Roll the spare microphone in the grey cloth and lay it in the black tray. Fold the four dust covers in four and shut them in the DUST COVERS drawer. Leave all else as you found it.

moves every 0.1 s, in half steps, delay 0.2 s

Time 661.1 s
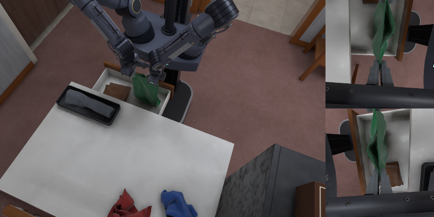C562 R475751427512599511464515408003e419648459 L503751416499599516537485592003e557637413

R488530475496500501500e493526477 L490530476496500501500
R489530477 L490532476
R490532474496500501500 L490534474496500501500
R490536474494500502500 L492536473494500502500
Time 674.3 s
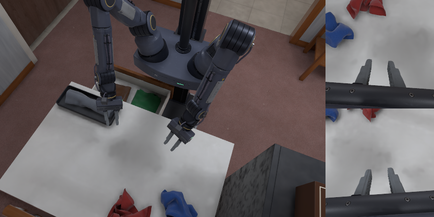C562 R458752353507579439401500489032e458636422 L523752327455579458431500573032e571635376

B522528500
B514519500
hold
hold
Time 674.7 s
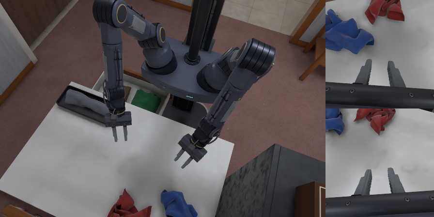C562 R467752337507579439401500489032e466636409 L532752312455579458431499573032e580635363

hold
hold
hold
hold
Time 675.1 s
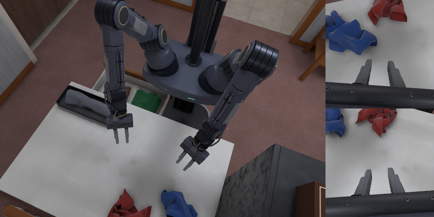C562 R468752337507579439401500489032e466636408 L532752312455579458431500573032e580635363

hold
R499502498500498500500
R490514474494490496500
R479526446490482491500
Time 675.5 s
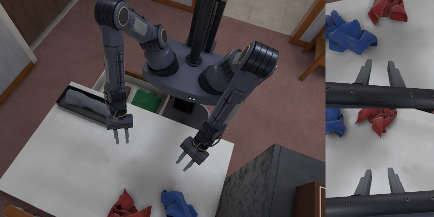C562 R468752337507579439401500489032e466636408 L533752311455579458431500573032e580635362

R470534430487478490497e399582488
R470532428485476489500e435576472
R478532433485474489500e471570453
R480532437485472489500
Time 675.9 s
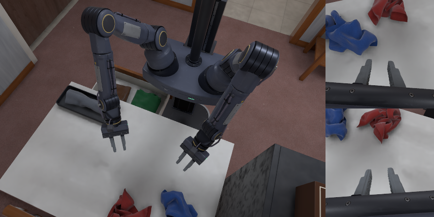C562 R463758326519574436403504476032e450650405 L532752311455579458431500573032e580635362

R484534442487474488500
R488534449490480491500
R496532452495486493500
R504530451496490495500
